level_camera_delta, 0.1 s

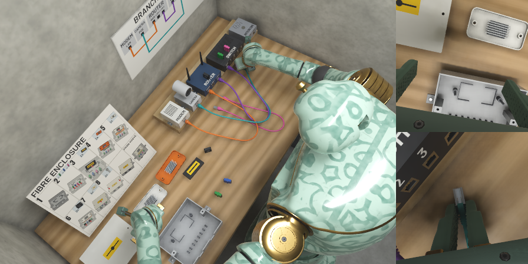R 68 1287 959, -12 91 41, 96 0 29, 12. L -298 1146 233, -22 96 16, 58 0 81, 110. Base. Camera 1303, -10 89 44, 99 11 0

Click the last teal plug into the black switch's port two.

R502470499500497501488 L500500500 B500500500
